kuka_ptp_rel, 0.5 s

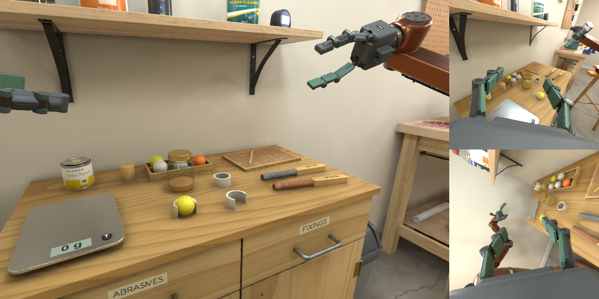R joints 45 61 -13 85 -53 75 -2, 607 -208 317, 18 93 -33, 51 -37 -78, 90. L joints 18 50 27 114 105 -69 138, 604 355 277, 59 -79 -17, -80 -56 -22, 102. Torso joints 362. Camera 149 270 303, 86 -42 -29, -44 -90 0

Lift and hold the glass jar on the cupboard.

R: PTP_REL {A1 17.83, A2 -6.03, A3 -20.01, A4 -6.75, A5 -8.34, A6 -0.24, A7 41.60}
L: PTP_REL {A1 5.14, A2 -3.18, A3 -11.74, A4 -3.78, A5 -7.03, A6 1.96, A7 3.32}
